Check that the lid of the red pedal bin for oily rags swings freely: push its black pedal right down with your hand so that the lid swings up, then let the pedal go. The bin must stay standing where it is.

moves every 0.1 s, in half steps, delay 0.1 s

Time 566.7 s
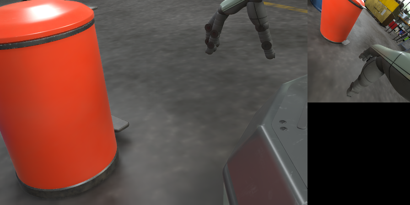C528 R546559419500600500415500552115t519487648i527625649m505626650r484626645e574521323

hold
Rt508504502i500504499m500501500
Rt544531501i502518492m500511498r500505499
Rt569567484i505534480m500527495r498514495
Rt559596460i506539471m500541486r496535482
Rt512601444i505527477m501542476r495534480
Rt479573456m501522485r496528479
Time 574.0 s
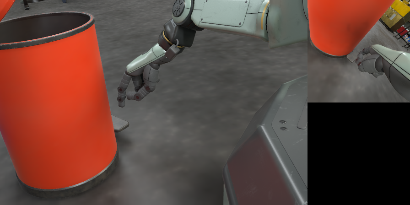C528 R490590425500600500409499542000t542593614i536628646m507548577r487545571e563519343

R539458509
R526474505i500501500
R512488503
hold
hold
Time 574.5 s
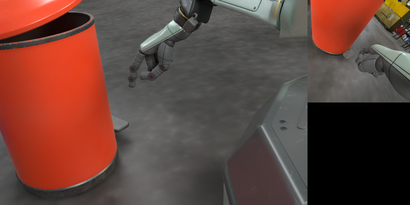C528 R499580427500600500409500542000t542593614i537632645m507548577r487545571e566519341

R500500500
hold
hold
hold
hold
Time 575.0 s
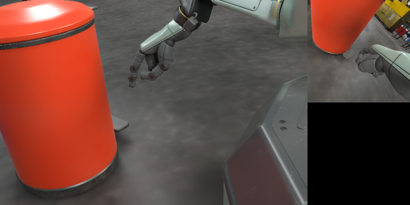C528 R499580427500600500409500542000t542593614i537632645m507548577r487545571e566519341

hold
hold
hold
hold
hold
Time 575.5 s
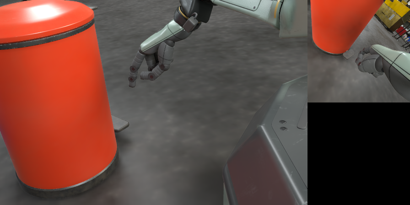C528 R499580427500600500409500542000t542593614i537632645m507548577r487545571e566519341

done
